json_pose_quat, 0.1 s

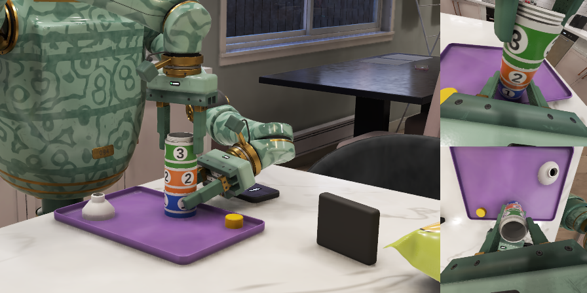R 518 -137 127, 0 -1 -100, -96 -27 0, 53. L 519 -137 33, -25 -91 -34, -96 27 -1, 53. Camera 1354 -1004 421, -63 73 -24, 75 66 2
{"right": {"position": [0.518, -0.137, 0.127], "rotation": [0.003, 0.798, -0.603, 0.001], "gripper": 0.053}, "left": {"position": [0.519, -0.137, 0.033], "rotation": [0.456, 0.494, -0.651, 0.352], "gripper": 0.053}}

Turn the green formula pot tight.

{"right": {"position": [0.519, -0.137, 0.126], "rotation": [0.003, 0.772, -0.636, 0.000], "gripper": 0.039}, "left": {"position": [0.519, -0.137, 0.032], "rotation": [0.452, 0.496, -0.652, 0.352], "gripper": 0.040}}
